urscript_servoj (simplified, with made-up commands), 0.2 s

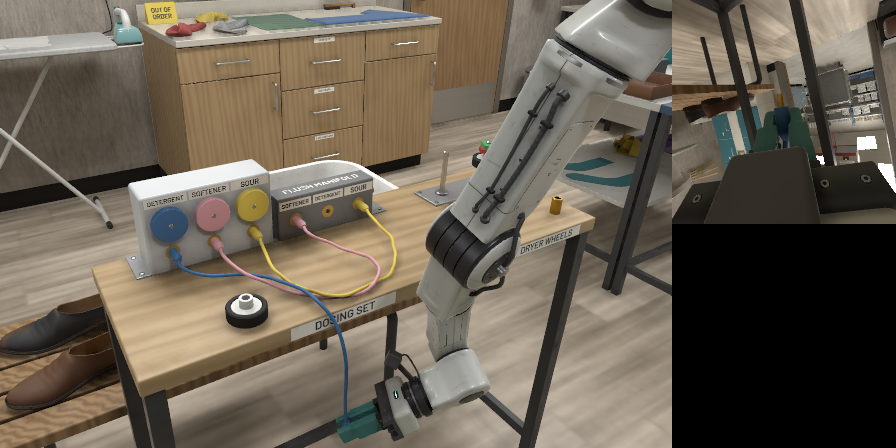R joints -48 25 129 42 17 -81 33, 585 179 564, 37 82 -43, -90 44 6, 14. Torso joints 529. Camera -2 561 1342, 75 -46 -47, -52 -86 1
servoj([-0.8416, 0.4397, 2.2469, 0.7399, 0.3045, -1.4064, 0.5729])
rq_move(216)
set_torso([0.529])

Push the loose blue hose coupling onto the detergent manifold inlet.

servoj([-0.9288, 0.5032, 2.3632, 0.9127, 0.2345, -1.4803, 0.5701])
rq_move(255)
